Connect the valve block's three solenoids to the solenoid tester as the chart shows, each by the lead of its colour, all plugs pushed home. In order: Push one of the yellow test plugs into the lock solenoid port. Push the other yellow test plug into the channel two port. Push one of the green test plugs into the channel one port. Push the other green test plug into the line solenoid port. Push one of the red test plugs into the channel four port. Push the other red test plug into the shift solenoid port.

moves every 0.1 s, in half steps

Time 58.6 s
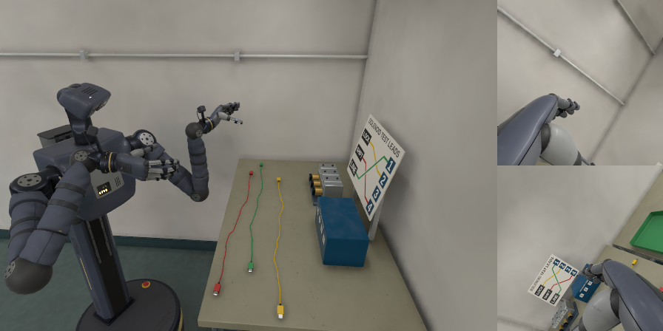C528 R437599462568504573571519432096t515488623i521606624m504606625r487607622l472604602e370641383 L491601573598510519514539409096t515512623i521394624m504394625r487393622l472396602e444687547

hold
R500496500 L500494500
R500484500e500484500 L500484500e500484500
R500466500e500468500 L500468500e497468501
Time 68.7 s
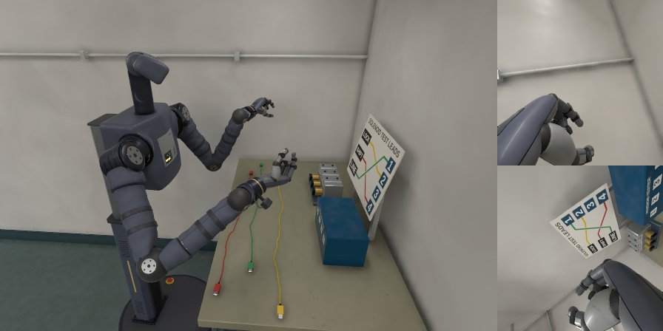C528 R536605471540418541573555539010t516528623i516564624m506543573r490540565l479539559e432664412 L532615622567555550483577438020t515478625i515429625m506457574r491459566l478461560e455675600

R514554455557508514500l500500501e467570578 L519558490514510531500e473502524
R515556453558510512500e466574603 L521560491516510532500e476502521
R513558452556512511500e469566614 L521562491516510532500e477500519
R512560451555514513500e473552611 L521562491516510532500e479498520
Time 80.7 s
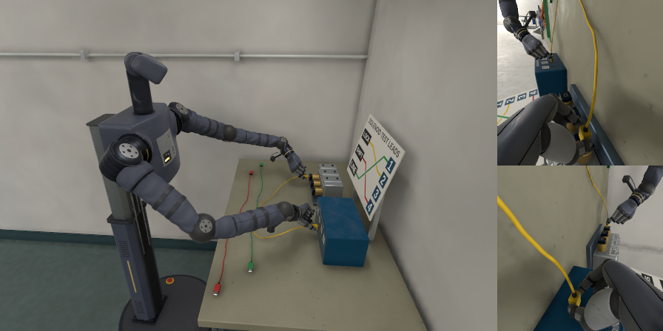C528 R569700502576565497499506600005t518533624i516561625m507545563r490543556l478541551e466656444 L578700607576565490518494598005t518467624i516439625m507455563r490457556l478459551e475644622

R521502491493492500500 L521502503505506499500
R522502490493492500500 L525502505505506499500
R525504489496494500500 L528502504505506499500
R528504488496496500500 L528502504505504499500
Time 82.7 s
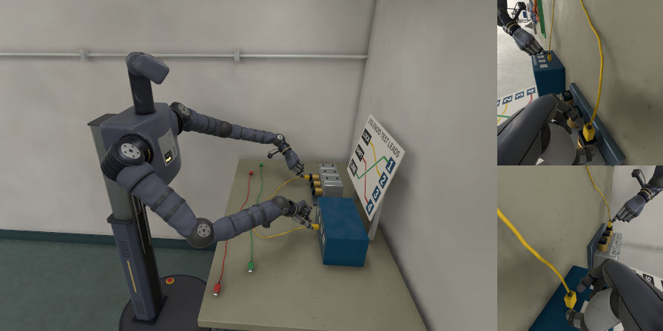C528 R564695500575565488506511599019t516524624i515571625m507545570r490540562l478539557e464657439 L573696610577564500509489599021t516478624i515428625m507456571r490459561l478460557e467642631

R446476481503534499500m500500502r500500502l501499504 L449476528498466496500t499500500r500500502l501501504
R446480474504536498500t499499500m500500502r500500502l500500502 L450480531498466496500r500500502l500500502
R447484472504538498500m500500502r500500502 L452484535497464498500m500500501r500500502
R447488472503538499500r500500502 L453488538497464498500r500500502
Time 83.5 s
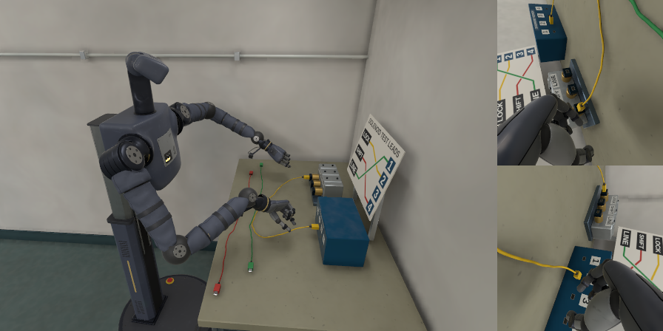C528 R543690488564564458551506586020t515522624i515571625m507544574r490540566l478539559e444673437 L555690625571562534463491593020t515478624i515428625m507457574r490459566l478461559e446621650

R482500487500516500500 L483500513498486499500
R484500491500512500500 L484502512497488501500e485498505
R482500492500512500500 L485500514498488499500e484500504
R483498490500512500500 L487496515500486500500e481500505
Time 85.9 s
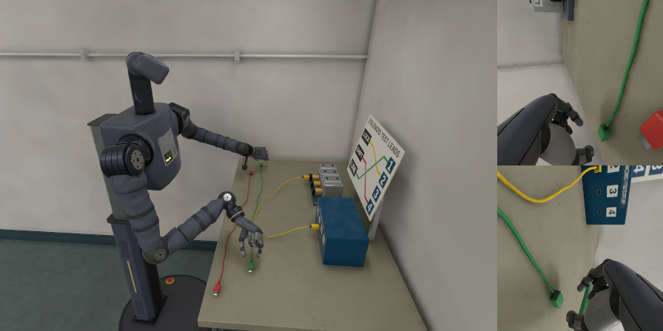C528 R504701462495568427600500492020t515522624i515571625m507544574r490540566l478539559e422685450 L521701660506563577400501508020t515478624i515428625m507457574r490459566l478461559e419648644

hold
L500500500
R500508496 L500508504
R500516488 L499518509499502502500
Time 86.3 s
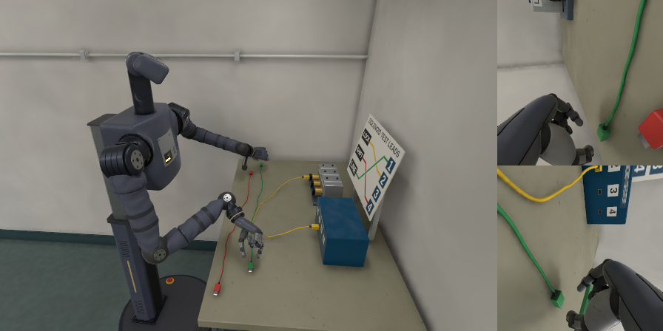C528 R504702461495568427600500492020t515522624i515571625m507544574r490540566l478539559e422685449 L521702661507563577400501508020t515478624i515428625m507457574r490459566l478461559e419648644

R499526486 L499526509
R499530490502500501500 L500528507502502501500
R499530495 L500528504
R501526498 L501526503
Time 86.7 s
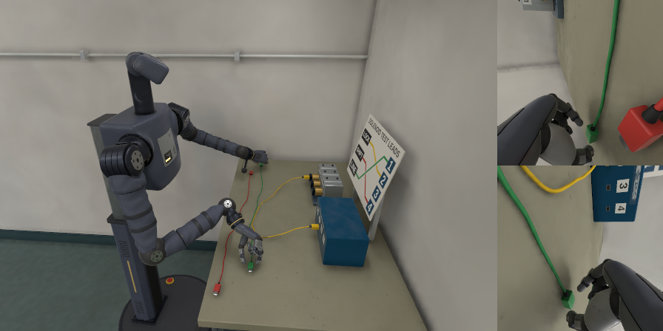C528 R504708459494569428600500492020t515522624i515571625m507544574r490540566l478539559e420685448 L521708662507563578400500509020t515478624i515428625m507457574r490459566l478461559e419651642

R500520500 L500520500
R500516500 L500514500
hold
L500502500
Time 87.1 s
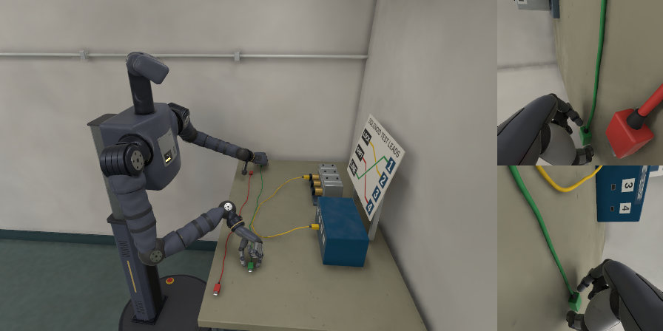C528 R504711459494569428600500492020t515522624i515571625m507544574r490540566l478539559e419685448 L521711662507563578400500509020t515478624i515428625m507457574r490459566l478461559e419653641

hold
hold
R500502500t500504500i500496500 Lt500497500i500503500
Rt500505500i500495500 L500500500t500496500i500504500
R500502500i500495500 L500502500t500496500i500504500
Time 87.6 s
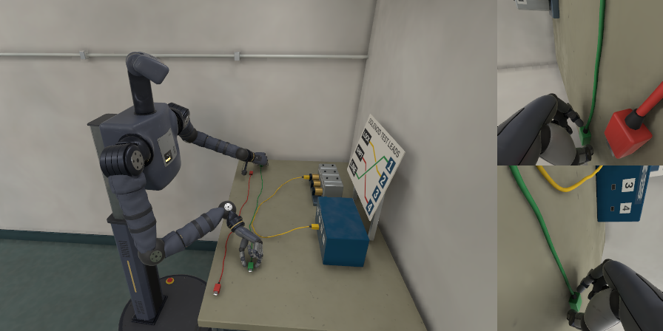C528 R504711459494569428600500492015t515525624i515568625m507544574r490540566l478539559e419685448 L521711662507563578400500509017t515475624i515431625m507457574r490459566l478461559e419653641

Rt500504500i500495500 Lt500496500i500504500
Rt499504500i500495500 Lt500497500i500504500
Ri500495500 L500500500t500497500i500504500
Rt500504500i501495500 Lt500496500i500504500
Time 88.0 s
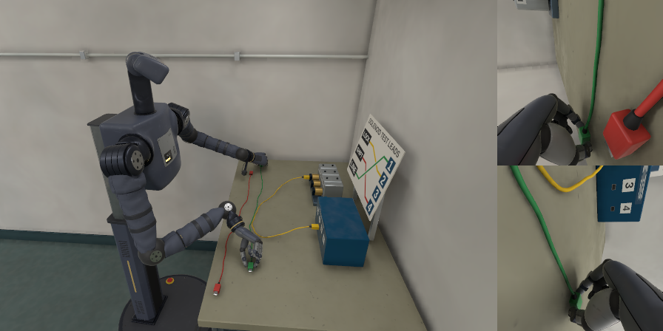C528 R504711459494569428600500492009t515530624i515563626m507544574r490540566l478539559e419685448 L521711662507563578400500509010t515471624i516435625m507457574r490459566l478461559e419653640

Rt500502499i500497499 Li500505500
Rt501509498i501491497m500500499r500500499l501500499 Lt500496500i500505500
R503498499t502515495i503485494m500500497r500500497l501500497 L502498501t500497499i500504499
R514486499500496500500t502517494i503484494 L513484498500504500500t501490497i502510496m500500498r500500498l501500498
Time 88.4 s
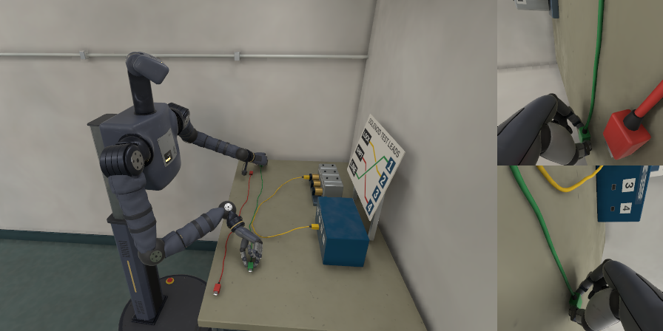C528 R504711459494569428600500492007t515531624i516561625m507544572r490540564l479539558e419685448 L521711662507563578400500509008t515470625i515438626m507457574r490459566l478461559e419653640

R528470500500492500500t502518494i503484494m500500497r500500497l501500497 L526468494500508500500t501485495i502514494m500500497r500500497
R542456503500484500500m500500497r500500497e535490488 L541454484500516500500t501491497i501508497m500500497r500500497l501499497e527466522
R551448511500478500500t502517495m500500497l500500498e541486484 L550448473500522500500t501493498i501506498m500500497r500500497e529458526
R558444519500470500500m500500497r500500497l500500498 L553444459498530499500m500500497r500500497l500500498
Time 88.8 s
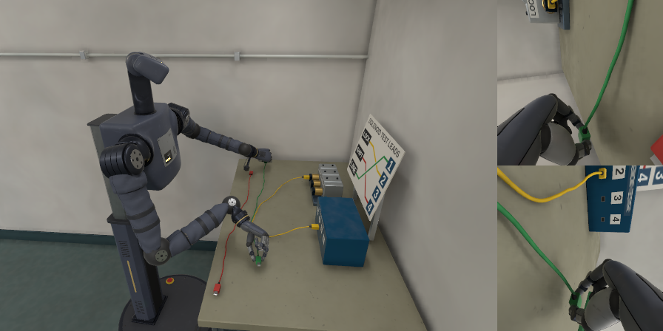C528 R513702460502569427600500503006t515531624i517561625m507544568r490540561l479539555e426683446 L529702659515562577402500520007t515469624i515439625m507457570r490459562l479460556e424647644

R560448528500464500500 L552448449498536499500m500500497r500500497l500500498
R556456532501462498500m500500497r500501497l500501498 L546456443500538500500i501507498m500500497r500500497l500500498
R551462536501462498500 L542464439500538500500t500490498i501509498m500500497l500499498
R547470538501462498500m500500497l500501498 L537470436500538500500t501489497i502511497m500500497r500499498l500499498
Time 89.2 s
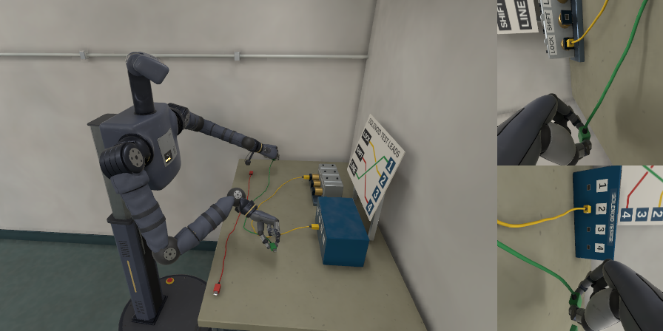C528 R526693467521568430596500530006t515531624i517561625m507544565r490541557l479540553e434680444 L540693647535563570411500545007t515469624i515438625m507456567r490459559l479460554e430638648

R543476541500462500500m500501498r499501499 L534474432500538500500t501491497i502509497m500500497r500499498l500499498
R541480542500462500500 L530480432500538500500t501489497i502511497m500499498l500499498
R540484543502462501500 L528484431497538501500t501487496i501513496m500499498r499499499
R537488544503462499500r500502499l500501499 L526488430497540501500t502485495i502514495r499499499
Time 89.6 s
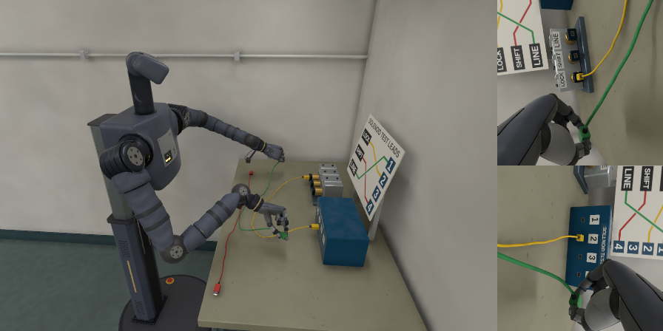C528 R535688477540568439584501555006t515531624i517561625m507545563r490541557l478541551e440676442 L548689632553563557427499568007t515469624i516439625m507456563r490458557l478458551e435632650

R536490546501462498500 L526488427500540500500t502484495i503516494r500499499
R535492548500462500500 L524492426500538500500r500499499
R535494548502462501500 L525496424498538499500
R534498549502462501500 L523500423497540501500
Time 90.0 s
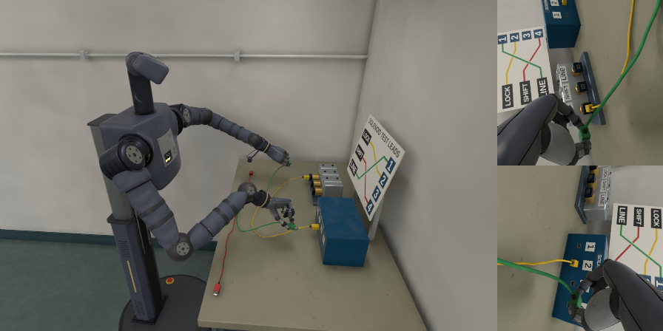C528 R544686488555569452565501576006t515531624i517561625m507545563r490543556l478542550e446672440 L554687616567563540449499586007t515468624i517439625m507455563r490457556l478458551e443629649

R532500548501462498500 L521500422499538502500
R528502544501468498500t503517494 L518500432500532500500
R524504534502474501500 L515502442500528500500t502486496i501513496
R521504533502476501500 L512502447500524500500t502489497i501510497
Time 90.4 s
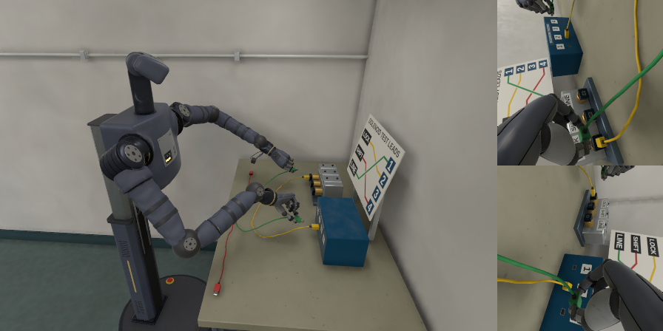C528 R550687498565569467546500589006t516532624i517561625m507545563r490543556l478542550e453668439 L559687600574563523472499596007t515468624i516439625m507455563r490457556l478458551e453625647

R522504534500476500500 L513504450500522500500t502490497i501510497
R523506536500476500500 L513508445499524502500t501493498i500507498e530518480
R523506536502476501500 L517506443499524502500t501494498i500506498
R526508540502474501500 L514510435497526501500
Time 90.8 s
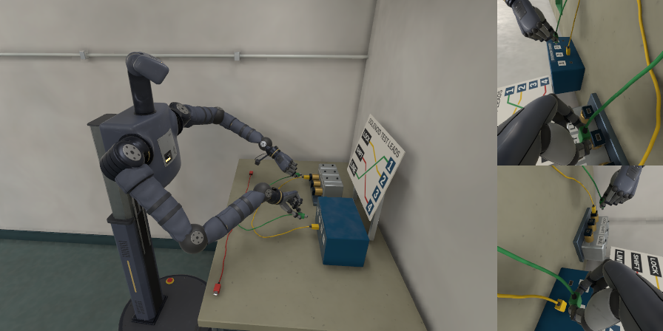C528 R555688505569569477531501595006t516532624i517561625m507545563r490543556l478542550e458663440 L562688590577563511486499599007t516469624i515438625m507455563r490457556l478458551e459628643

R530510545500472500500 L520510429498528499500
R531512546500474500500 L518512432500526500500
R530512540503478499500 L518512444501520498500
R521510528503486499500 L513508461501512498500
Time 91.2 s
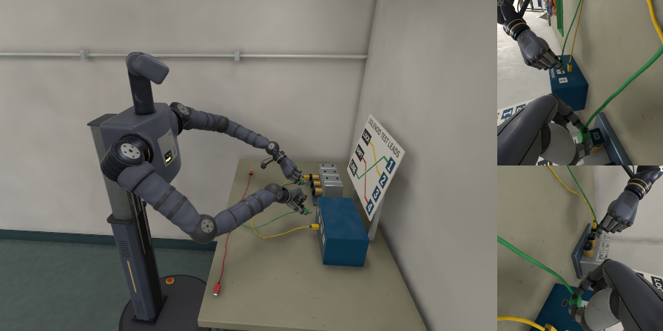C528 R562691516572569492511500599006t516532624i517561625m507545563r490543556l478542550e466656444 L567691574578563496506500600008t516469624i515438625m507455563r490457556l478458551e465637635

R509504512500494500500
R499500502
hold
hold
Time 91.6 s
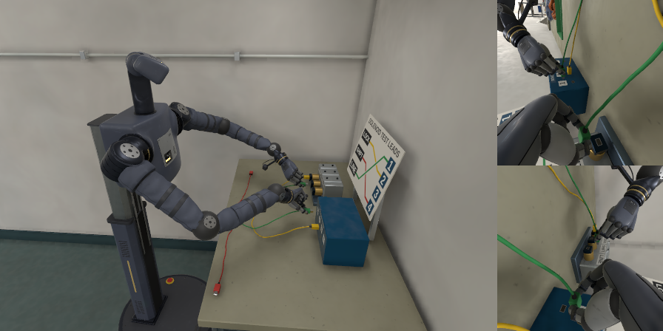C528 R563691518572569494508500600006t516532624i517561625m507545563r490543556l478542550e467655446 L567691572578563494508500600008t516469624i515438625m507455563r490457556l478458551e467638634

hold
hold
Rt503517495
hold
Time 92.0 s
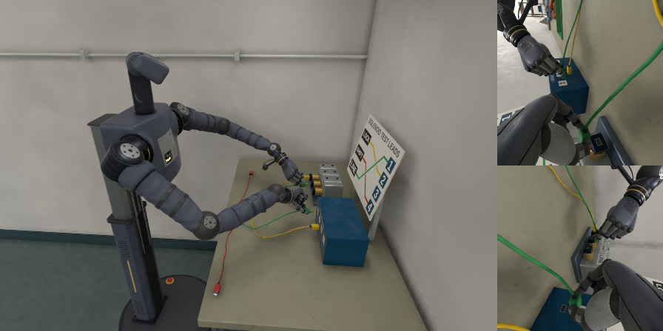C528 R563691517572569494508500600006t516531624i517561625m507545563r490543556l478542550e467655446 L567691572578563494508500600008t516469624i515438625m507455563r490457556l478458551e467638634

hold
R500500500 L501502498
R503510499 L503510499
R504520500 L505520499
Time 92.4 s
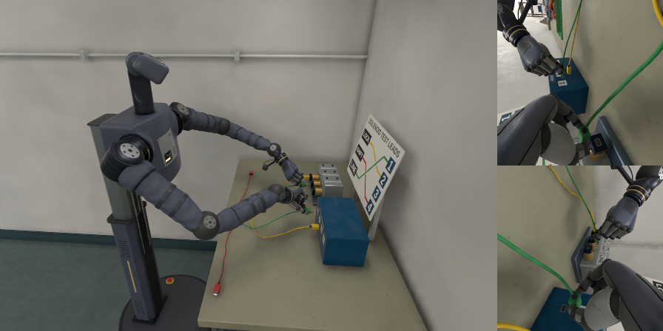C528 R563692517572569494509500600006t517531624i517561625m507545563r490543556l478542550e467655446 L568692572578563494508500600008t516469624i515438625m507455563r490457556l478458551e467639633

R504526500 L507528500
R507528500 L508530498
R510526499501500498500 L508528498
R510522499 L510524499t500493499i501507498e506512485
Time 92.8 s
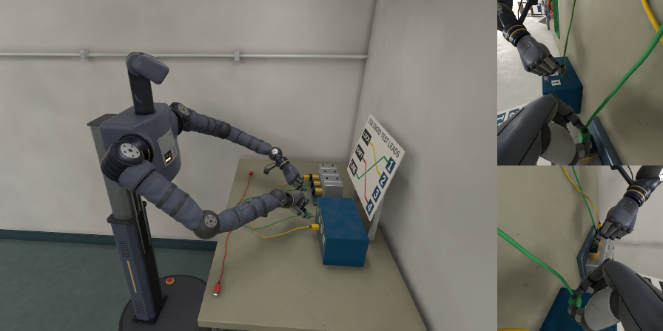C528 R565698517573569494509500600006t517531624i517561625m507545563r490543556l478542550e467656448 L569698572578563494508500600008t516469624i515438625m507455563r490457556l478458551e468643630

R508516498 L510518499
R510510499 L510508499
L505504499
hold
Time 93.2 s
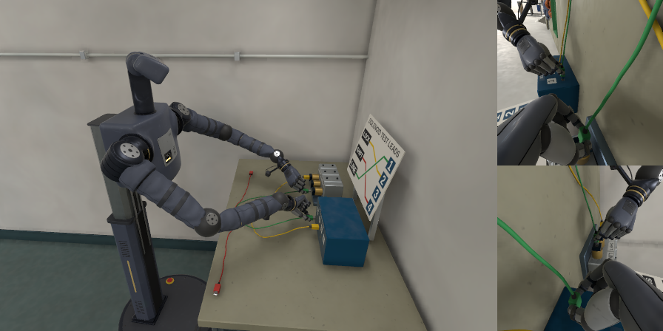C528 R567700517573568494508500600006t517531624i517561625m507545563r490543556l478542550e468655450 L571701572578563494508500600008t515469624i515438625m507455563r490457556l478458551e469644628

hold
hold
R503500499 L503498499
R507500500 L507500500
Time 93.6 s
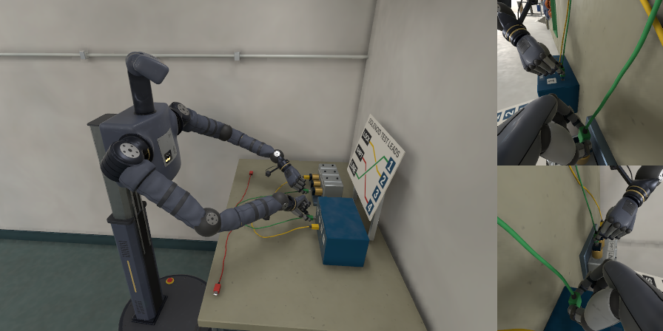C528 R567700517573568494508500600006t517531624i517561625m507545563r490543556l478542550e468655450 L572701572578563494508500600008t515469624i515438625m507455563r490457556l478458551e469644628

R512500500 L510500499
R512498500 L510500499
R510498499 L510498499
R509498501 L510498499
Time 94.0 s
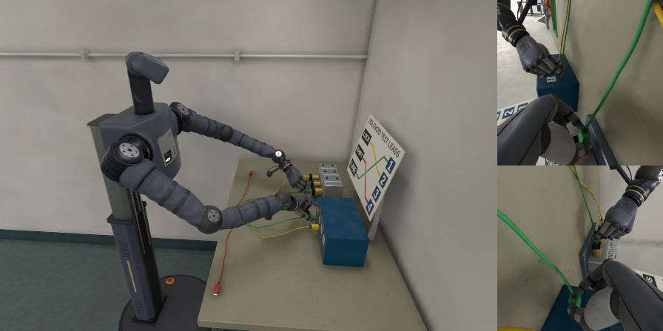C528 R569700517573568494508500600006t518531624i517561625m507545563r490543556l478542550e470654452 L573701572577563494508500600008t516469624i515439625m507455563r490457556l478458551e470645626

R508500498 Lt499491497i501508497
Lt500489497i502510497
Lt500488496i502511496
Lt500486496i502513496
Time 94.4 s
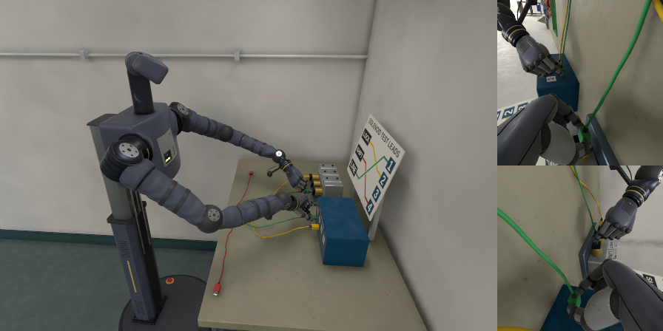C528 R569700517573568494508500600006t518531624i517561625m507545563r490543556l478542550e470653452 L574701572577563494508500600007t516469624i516439625m507455563r490457556l478458551e471645626

Rt501521493i502481493 Lt500481494i503518494
R506502497500498500500t502528488i504474488l500500501 L507500500500502500500t502473489i505526489
R509502496497496501500t501529487i504472487 L509500501502504501500t502472488i505527487
R513502494496494500500 L513500501503506499500t502471488i506528487
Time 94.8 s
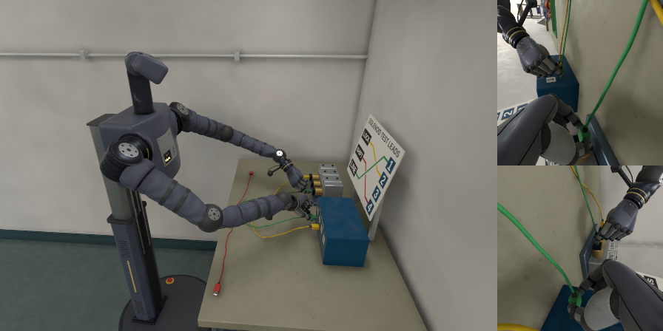C528 R569700517572569495506501600005t518533624i516561625m507545563r490543556l478542551e470653452 L574701572577563493510499599006t516468624i515439625m507455563r490457556l478458551e471645625

R516500493493492500500 L517500503505508499500
R518500492493492500500 L517500503507510500500
R517500491495492501500 L517498503507508500500
R519502490496492500500 L521500503505508499500
